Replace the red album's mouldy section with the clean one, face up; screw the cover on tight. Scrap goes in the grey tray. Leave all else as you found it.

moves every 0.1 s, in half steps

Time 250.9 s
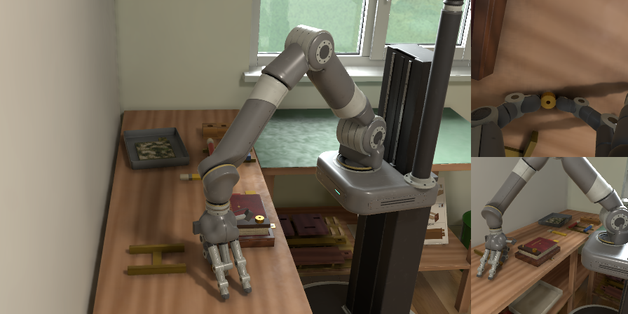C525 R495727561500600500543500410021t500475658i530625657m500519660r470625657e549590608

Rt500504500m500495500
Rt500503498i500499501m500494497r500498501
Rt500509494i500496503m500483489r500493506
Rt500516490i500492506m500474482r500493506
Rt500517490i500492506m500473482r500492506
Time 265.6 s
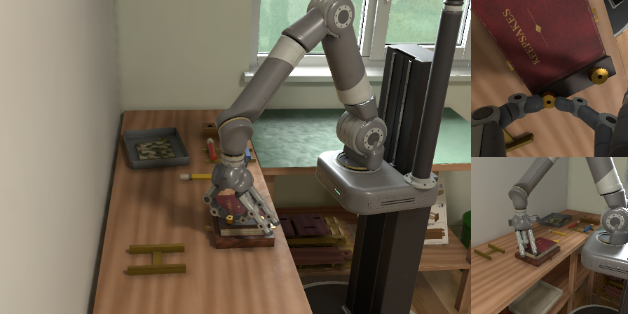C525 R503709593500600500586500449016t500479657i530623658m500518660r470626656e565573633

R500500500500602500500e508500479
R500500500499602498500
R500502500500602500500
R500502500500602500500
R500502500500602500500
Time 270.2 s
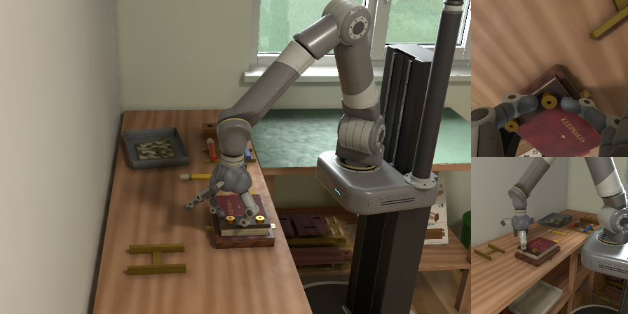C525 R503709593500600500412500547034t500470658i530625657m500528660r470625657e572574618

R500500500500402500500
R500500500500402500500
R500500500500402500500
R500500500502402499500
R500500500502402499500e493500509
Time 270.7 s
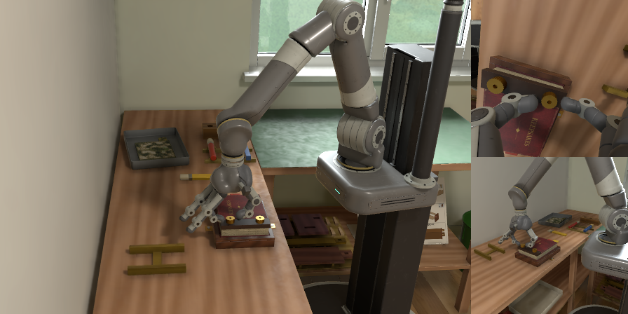C525 R503709593500600500411500454034t500470658i530625657m500528660r470625657e569574624

R500500500500402500500
R498498501500402500500
R498498501500402500500
R500500500500402500500
R500500500500400500500
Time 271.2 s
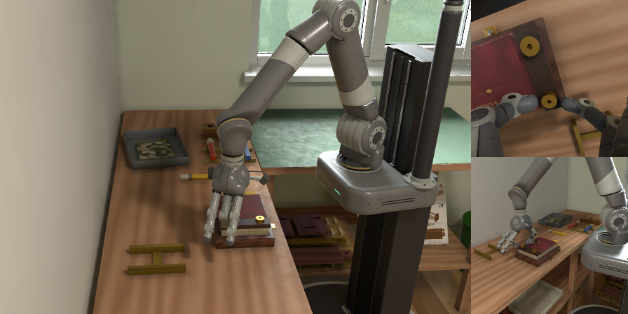C525 R503709593500600500487500401034t500470658i530625657m500528660r470625657e567573627

R501500502500402500500
R500500500500402500500
R500500500502402499500
R500500500502402499500
R500500500500402500500
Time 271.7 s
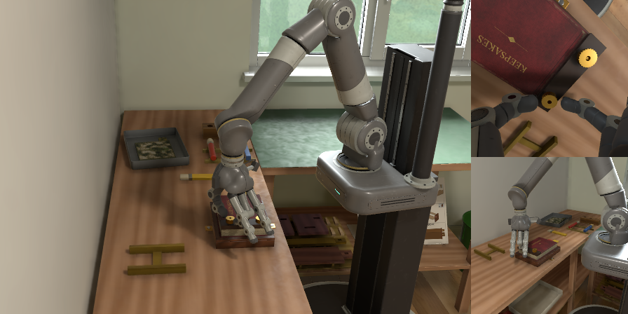C525 R503709593500600501574500432034t500470658i530625657m500527660r470625657e565573631

R500500500500402500500
R500500500500408500500e497500507
R498500501500444500500
R500500500500482500500
hold
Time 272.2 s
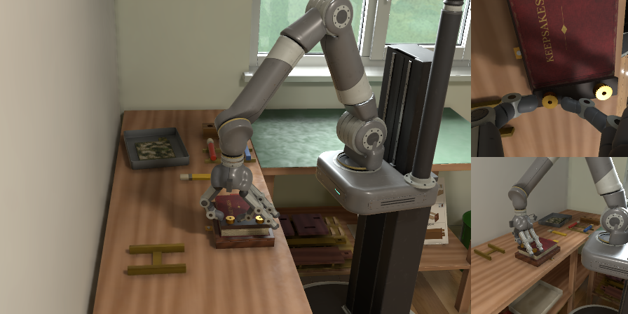C525 R503709593500600500599500490034t500470658i530625657m500527660r470625657e564573633

hold
Rt500505500m500495500
hold
Rm500495500
Rt500503500m500495500
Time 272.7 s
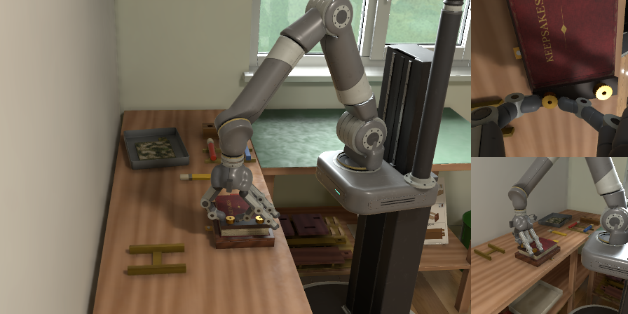C525 R503709593500600500599500489024t500475658i530625657m500522660r470625657e564573633

Rt500502500m500495500
Rt500503500m500495500
Rt500504500m500501500
Rt500504500
Rt500499499m500498499
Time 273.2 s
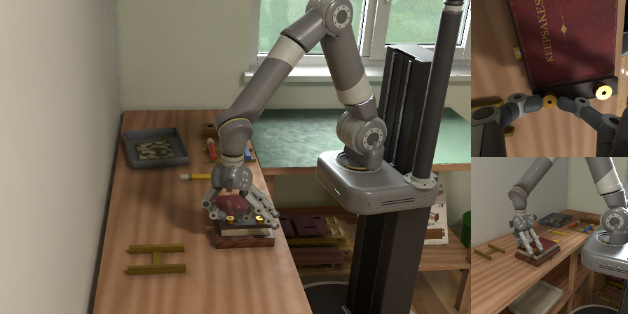C525 R503709593500600500599500489020t500478658i530625657m500522660r470625657e564573633

Rt500505496i500496503m500486493r500497502
Rt500512492i500493506m500475486r500494505
Rt500517490i500493506m500470481r500493506
Ri500492506r500492506
Rt500517490i500492506m500471482r500492506
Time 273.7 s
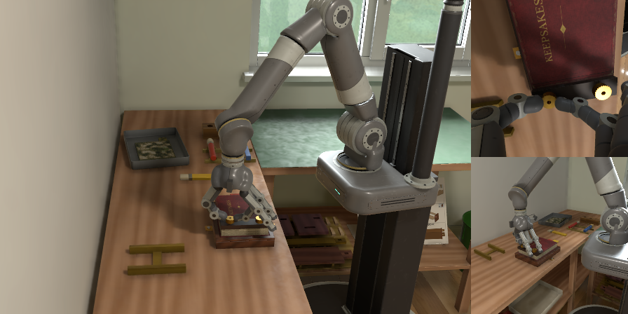C525 R503709593500600500599500489016t500479657i530616664m500518659r470616664e564573633

Ri500492506r500492506
Ri500492505r500492505
Ri500492505r500492505
Ri500492505r500492505
Ri500513491r500515489
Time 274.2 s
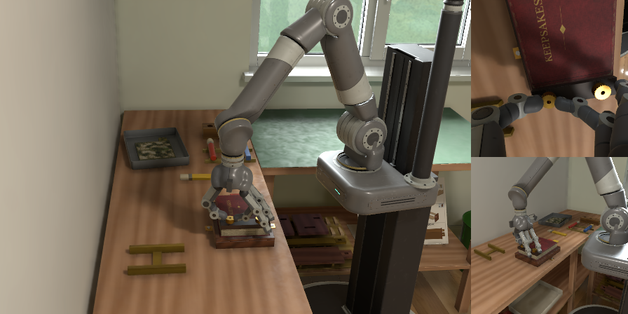C525 R503709593500600500599500489016t500479657i530610668m500518660r470605671e564573633

Ri500516487
Ri500516487r500516488
Ri500509491r500510492
Ri500505495
Ri500502498
hold
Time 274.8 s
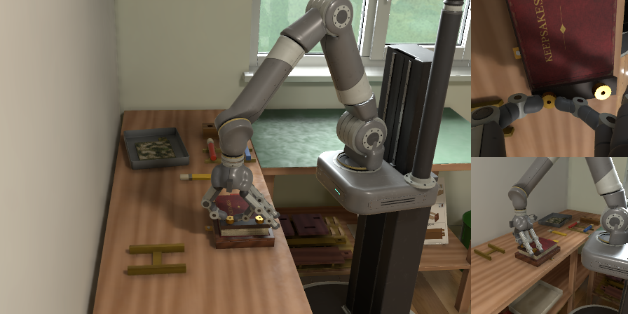C525 R503709593500600500599500489016t500479657i530623658m500518660r470626656e564573633

hold
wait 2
R498500501500544500500
R498500501500588500500
R500500500500602500500
R500500500498602501500
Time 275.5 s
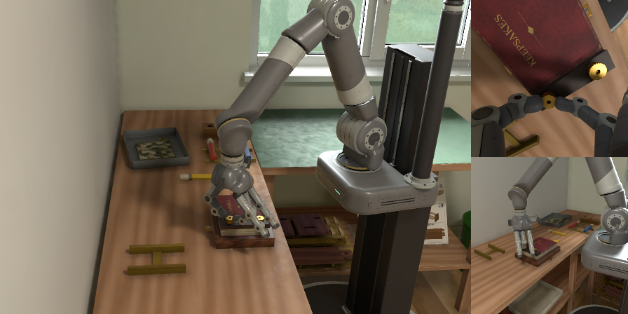C525 R503709593500600501580500440016t500479657i530624658m500518660r470626656e565573631

R500500500498602501500
R500500500500602500500
R500500500500602500500
R501500502500602500500
R501500502500602500500
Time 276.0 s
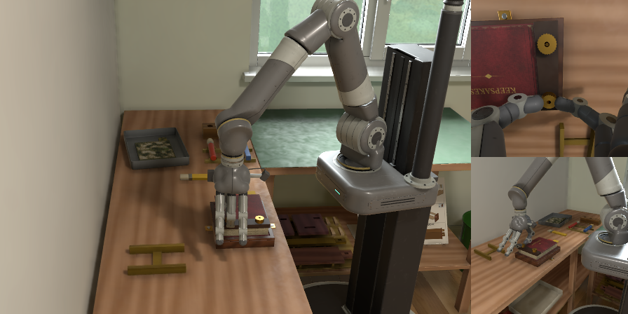C525 R503709593500600500494500400016t500479657i530624658m500518660r470626656e567573628

R502500499500602500500
R502500499500600500500
R502500499498600501500e512500481
R503500501498602501500
R503500501500602500500
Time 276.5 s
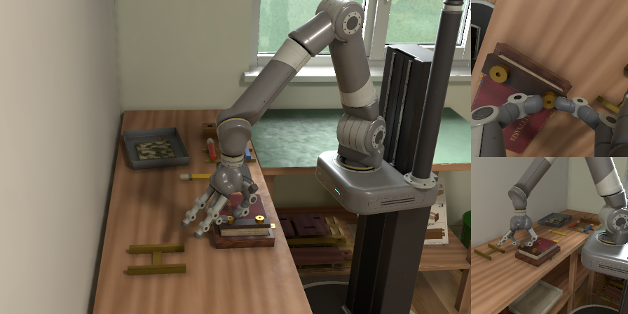C525 R503709593500600500413500450016t500479657i530624658m500518660r470626656e570573623

R502500499500600500500
R500500500500602500500
R500500500500602500500
R500500500500602500500
R502500499500602500500
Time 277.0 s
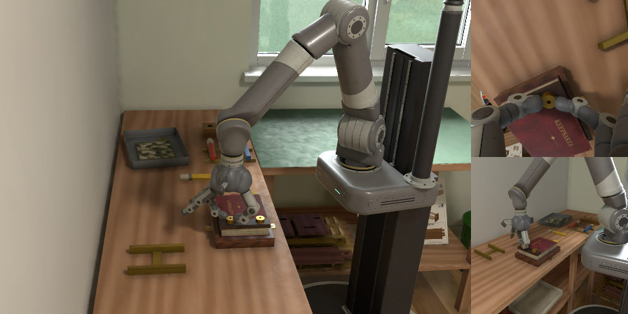C525 R503709593500600500411500545016t500479657i530624658m500518660r470626656e572574618

R502500499500602500500e514506473
R500500500500602500500
R501500497500600500500
R501502497500600500500
R499502498500602500500
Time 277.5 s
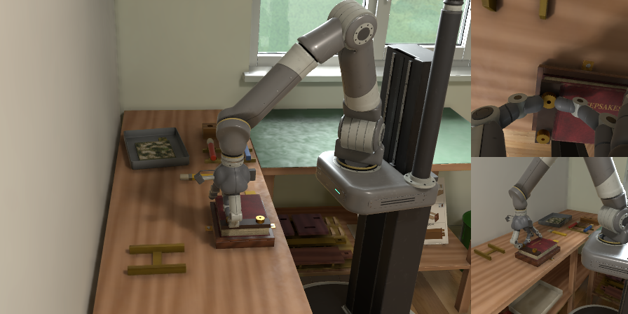C525 R503709593500600500489501599016t500479657i530624658m500518660r470626656e576576611

R499500498500602500500
R499500498502600499500
R499502498502600499500
R499502498500594500500
R499500498500558500500
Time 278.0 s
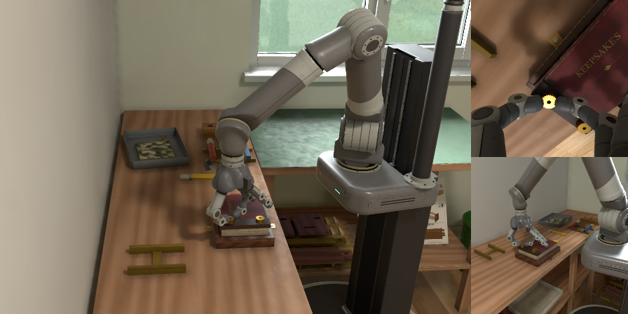C525 R503709593500600500576500565016t500479657i530624658m500518660r470626656e580579602

hold
R497500499500502500500
hold
Rt500513493i500501499m500477487
R499500498500494500500t500505498m500492497
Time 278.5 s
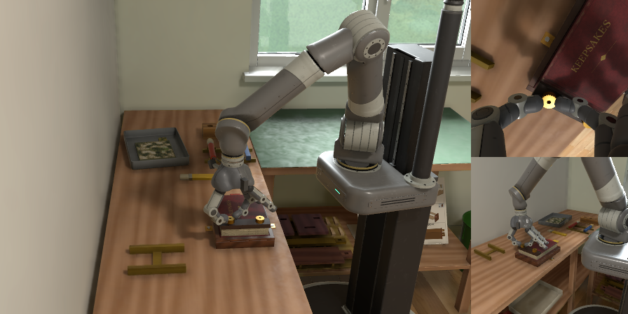C525 R503709593500600500582500558016t500479657i530624658m500518660r470626656e581580601

R499500498500492500500t500499500i500501500m500501500
R499502498500492500500t500498500m500502500
R500502500500490500500t500496500i500501499m500503500
R500502500500482500500t500495500m500503500
R498502501500470500500t500492500i500501499m500507499r500499501
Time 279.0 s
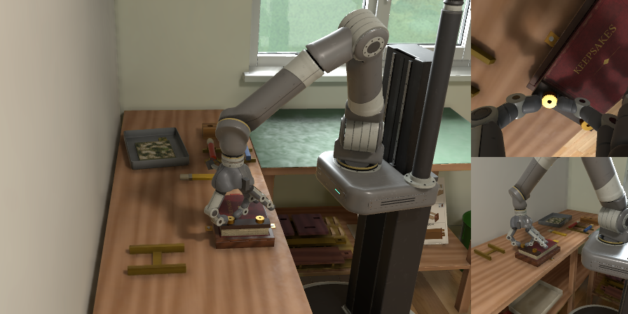C525 R503709593500600500575500566023t500476657i530623659m500522660r470626656e580579602

R498500501500442500500t500495500m500507499
R500498500500414500500t500497501m500504500
R501498502500404500500r500499501
R500500500500402500500i500503497
R500500500500402500500
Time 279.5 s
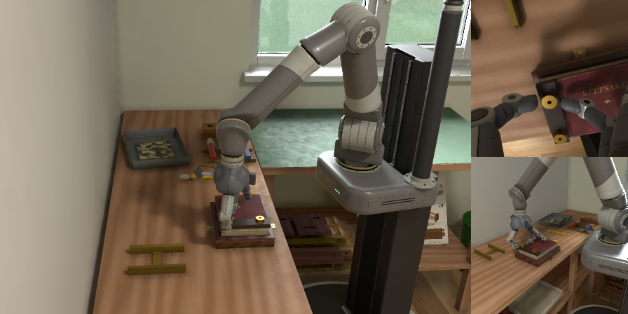C525 R503710593500600500507500600033t500471658i530622659m500528660r470625657e576576610

R500500500500402500500
R501500502500402500500
R500500500500402500500
R500498500500400500500
R500500500500402500500
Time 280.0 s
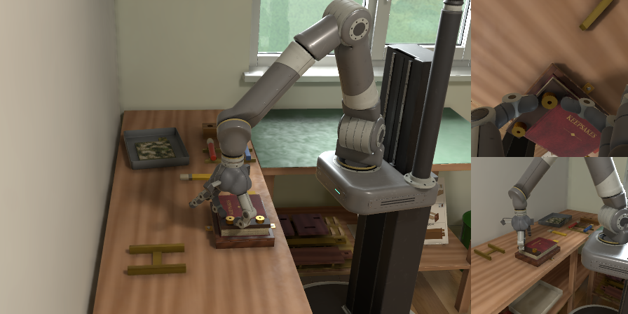C525 R503710593500600500422500563033t500471658i530622659m500527660r470625657e573574617

R500500500500402500500
R500500500500402500500
R501498502500402500500e493500511
R501500502502402499500
R500500500502402499500
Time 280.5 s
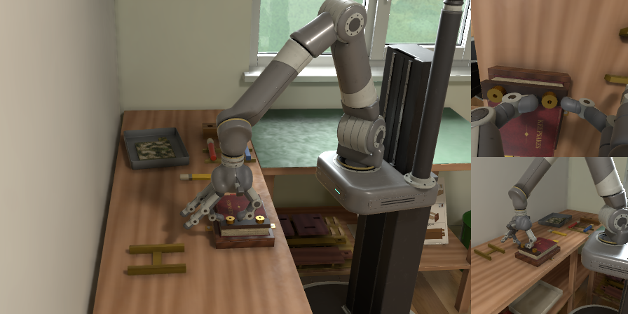C525 R503710593500600500404500472033t500471658i530622659m500527660r470625657e570574622

R498500501500402500500
R498500501500402500500
R500500500500402500500
R500500500500402500500
R501500502500400500500
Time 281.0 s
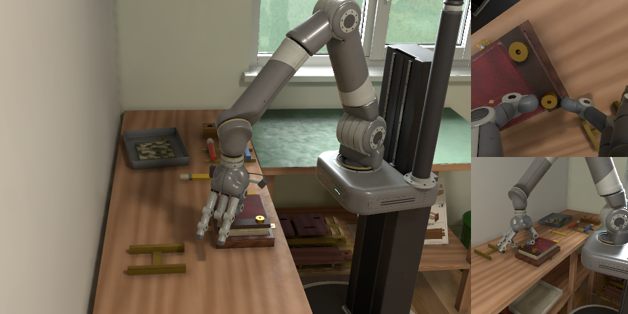C525 R503710593500600500468500405033t500471658i530622659m500527660r470625657e567573627

R500498500500402500500
R500500500500402500500
R500500500500402500500
R500500500500402500500
R500500500500402500500
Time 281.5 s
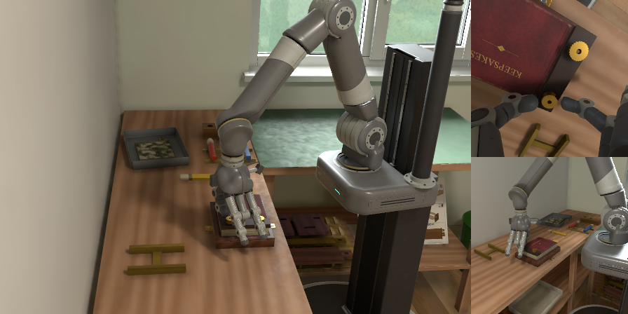C525 R503710593500600500559500419033t500471658i530622659m500527660r470625657e565573631

R500500500502400499500
R500500500502402499500
R500500500500410500500e497500507
R500500500498444501500
R500500500500482500500
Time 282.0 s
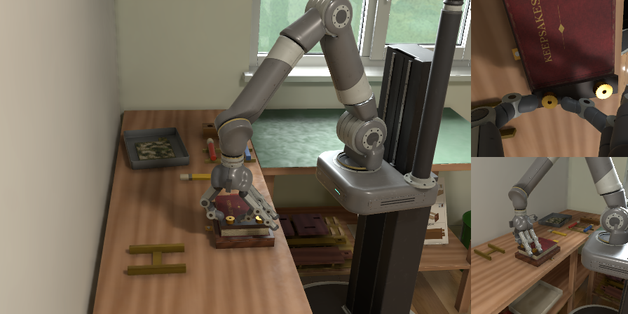C525 R503710593500600500599500489033t500471658i530622659m500527660r470625657e564573634

hold
hold
Rt500504500i500503497m500496500
Rt500505500m500495500
Rt500505500m500495500
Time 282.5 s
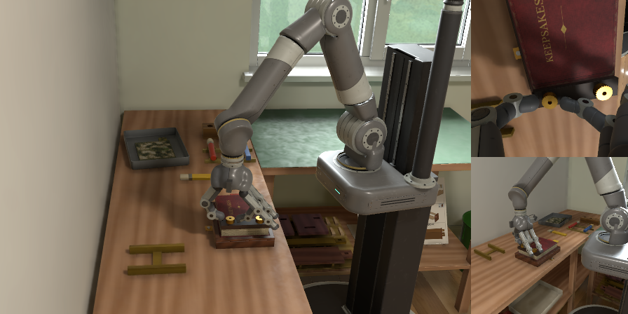C525 R503710593500600500599500489028t500473658i530622660m500525660r470625657e563573633

Ri500503497m500495500
Rt500503500m500495500
Rm500495500
Rt500503500m500500499
Rt500504499m500501499
Rt500502498i500503497m500493497
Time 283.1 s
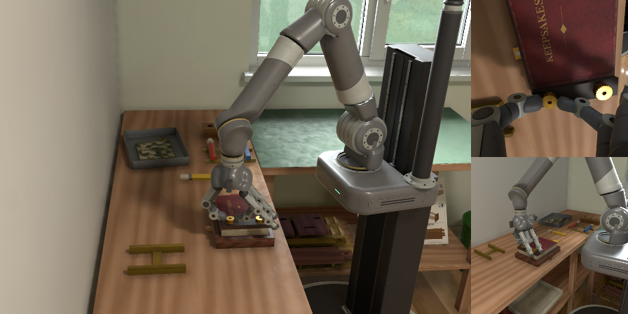C525 R503710593500600500599500489020t500478658i530621660m500522660r470625657e563573633

Rt500509495i500500499m500481491r500496503
Rt500514491i500497503m500471483r500493506
Rt500517490i500494505m500471482r500492506
Rt500518490i500494505m500471482r500492506
Ri500493505r500492506
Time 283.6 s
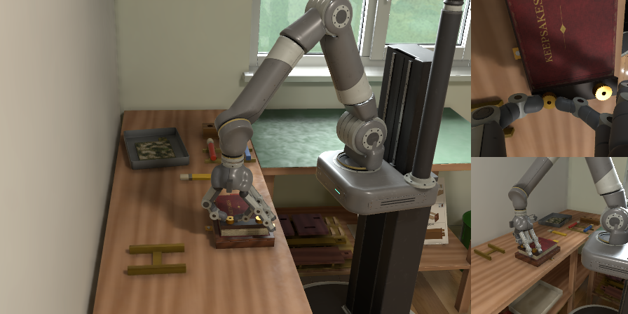C525 R503710593500600500599500489016t500479658i530613666m500518660r470615665e563573633

Ri500494504m500470481r500492505
Rt500517489r500492505
Ri500494504r500492505
Ri500507495r500509494
Ri500516487r500516488
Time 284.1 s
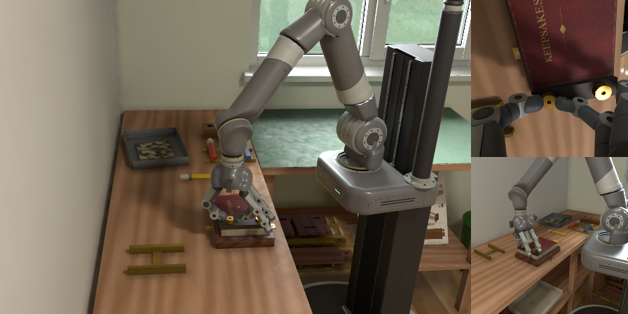C525 R503710593500600500599500489016t500479658i530614666m500518660r470611667e563573633

Rr500516488
Ri500512489r500512490
Ri500503497
Ri500499501
hold
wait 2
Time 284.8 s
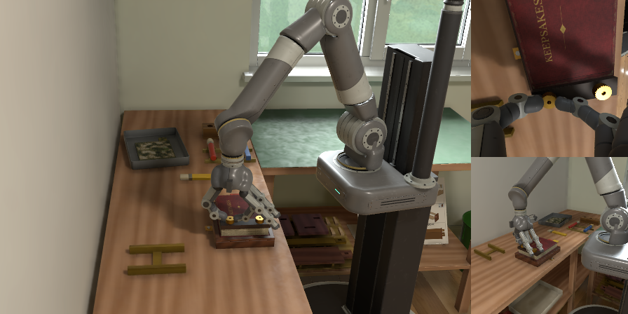C525 R503710593500600500599500489016t500479658i530626656m500518660r470626655e563573633

hold
R499500498500544500500
R499500498500588500500
R500500500498600501500
R498500501498602501500
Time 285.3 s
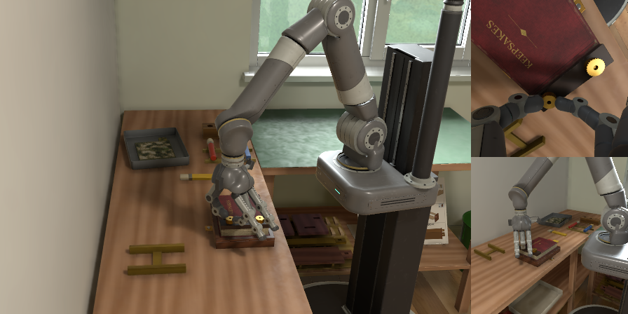C525 R503710593500600500574500433016t500479658i530626656m500518660r470626655e565573632

R499500498500602500500
R499500498500602500500
R500500500500602500500
R500500500500602500500
R500500500500602500500
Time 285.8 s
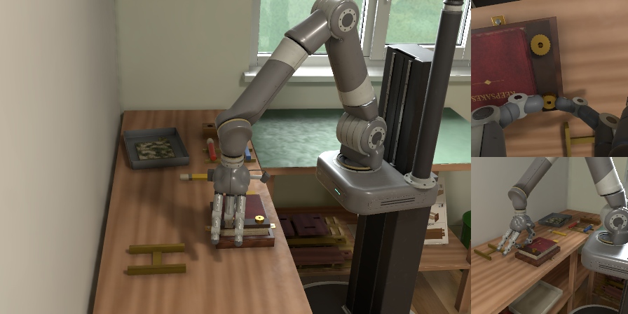C525 R503710593500600500484500401016t500479658i530626656m500518660r470626655e567573628

R502500499500602500500
R502500499500600500500
R501500502500602500500
R503500501498602501500e514502480
R503500501498602501500
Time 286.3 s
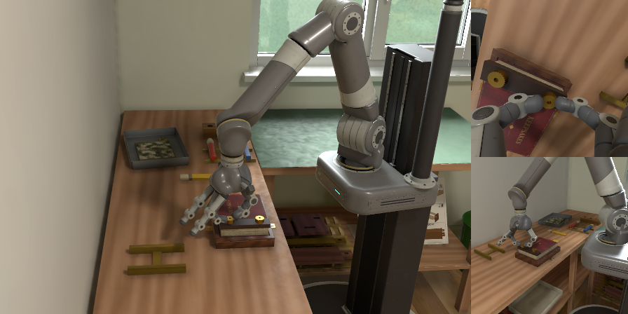C525 R503710593500600500409500459016t500479658i530626656m500518660r470626655e569574623

R502500499500600500500
R500500500500602500500
R500500500500602500500
R502500499500602500500
R502500499500600500500
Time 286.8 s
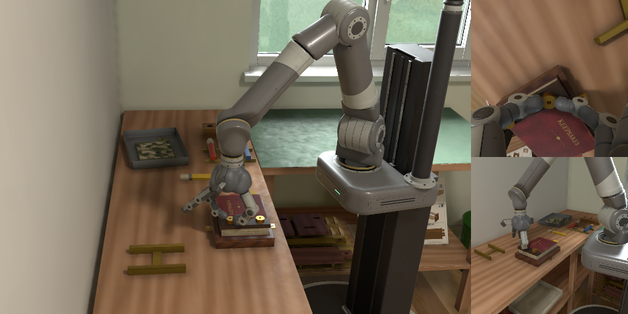C525 R503710593500600500416500554016t500479658i530626656m500518660r470626655e572574618

R502500499500600500500
R502500499500602500500
R502500499500602500500
R502500499500600500500e517508466
R502500499500600500500
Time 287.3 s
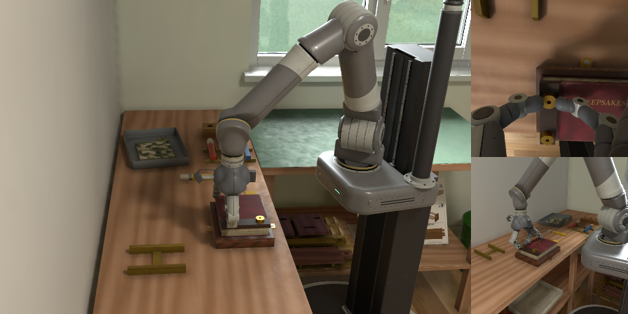C525 R503710593500600500499500600016t500479658i530626656m500518660r470626655e576576611

R502500499500602500500
R501500497500602500500
R501500497502602499500
R501500497499594498500
R499500498500556500500
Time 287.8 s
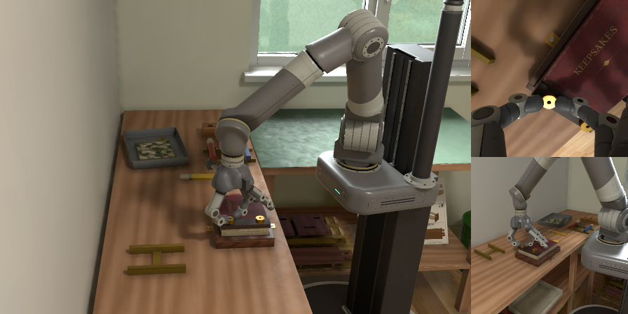C525 R503710593500600500579500561016t500479658i530626656m500518660r470626655e580579602

R499500498500518500500
hold
hold
R499500498500496500500t500509495m500484492
R499500498500492500500t500501500m500499500
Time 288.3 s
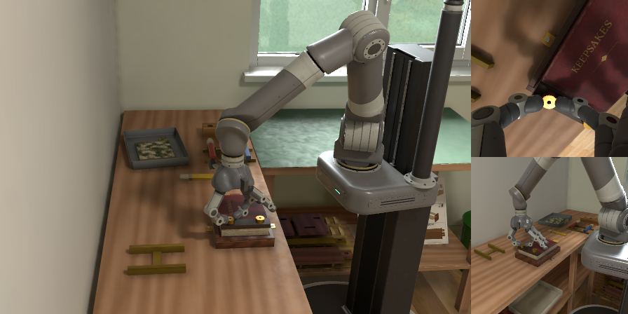C525 R503710593500600500581500559016t500479658i530626656m500518660r470626655e581580601

R499500498500490500500t500498500m500501500
R500500500500490500500t500497500m500502500
R500502500500484500500t500496500m500503500
R500502500500470500500t500492501m500507499
R498500501500442500500t500493500m500508499r500499501
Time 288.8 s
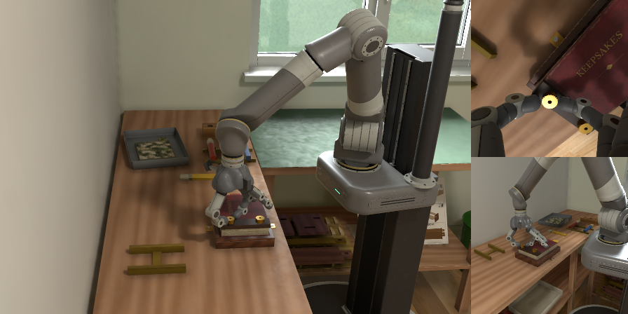C525 R503710593500600500566500575028t500473658i530626656m500525660r470626655e580579602

R499500503500414500500t500496500m500505500
R500498500500402500500i500499501m500501500
R500498500500402500500r500499501
R500500500500402500500
R500500500500402500500
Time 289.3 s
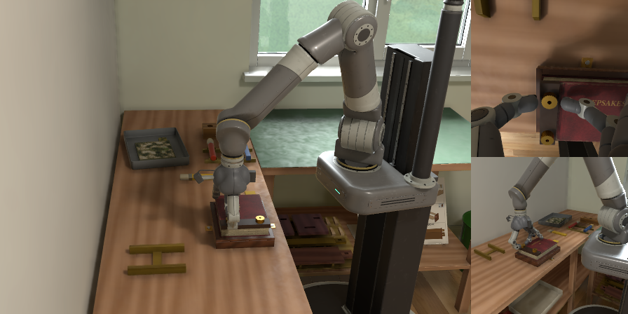C525 R503710593500600500479500598033t500471658i530625657m500527660r470625657e575576611

R500500500500402500500
R500500500500400500500
R500498500500400500500
R500498500500402500500
R500500500500402500500
